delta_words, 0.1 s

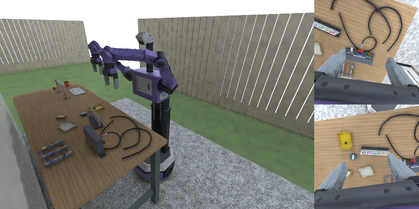R -514 364 1310, 0 100 0, 75 0 -66, 94. L -307 365 978, 0 100 0, 75 0 -66, 94. Base. Camera 804, 0 46 89, 100 -1 0

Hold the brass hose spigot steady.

R away 1 tipaway 0 L away 1 tipaway 0 B508500548
